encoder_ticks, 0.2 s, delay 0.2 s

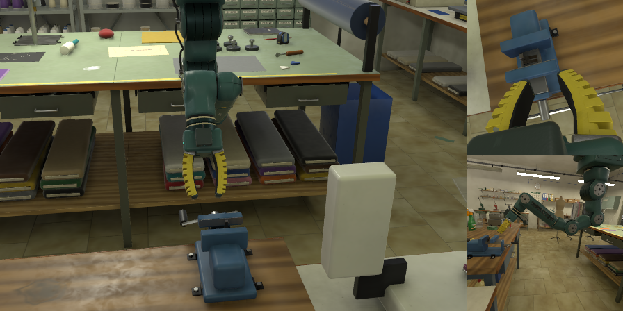R joints -3 -15 71 68 -1 -87 2, 510 -44 133, 60 0 -80, 0 -100 0, 36. Torso joints 296. Base. Camera 1467 -145 656, -90 15 -41, 16 99 1
2019,1880,2853,2822,2031,1055,2072,36,296,0,0,2048

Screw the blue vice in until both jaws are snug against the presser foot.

2108,1595,2830,3082,2095,1207,1995,35,297,0,0,2048
